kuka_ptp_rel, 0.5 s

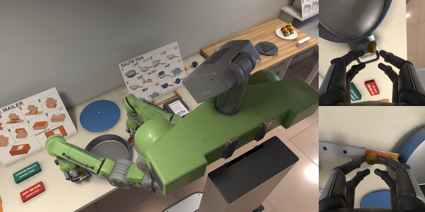R joints -38 29 14 61 133 130 65, 497 133 886, 0 0 -100, -29 96 0, 26, tips 19 -22 147, 18 20 147, -18 13 147, -18 -12 147. L joints 42 2 49 60 124 143 67, 418 507 918, 0 0 -100, -97 25 0, 33, tips 18 24 146, 18 -25 146, -18 -24 147, -18 24 147. Torso joints 760. Base. Camera -262 354 2041, 57 -28 -77, -48 -88 -3

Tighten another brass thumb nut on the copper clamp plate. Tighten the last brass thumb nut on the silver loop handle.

R: PTP_REL {A1 0.25, A2 0.44, A3 -0.87, A4 0.30, A5 0.09, A6 0.01, A7 7.55}
R: GRIP(23.2)
R: SET_thumb({thumb_x 0.0, thumb_y 2.3, thumb_z -0.8})
R: SET_index({index_x 0.0, index_y -2.6, index_z -1.2})
R: SET_middle({middle_x 0.0, middle_y -4.0, middle_z -0.9})
R: SET_ring({ring_x 0.0, ring_y 4.9, ring_z 0.1})
L: PTP_REL {A1 -0.03, A2 0.19, A3 -0.17, A4 -0.11, A5 0.07, A6 -0.10, A7 0.10}
L: GRIP(32.4)
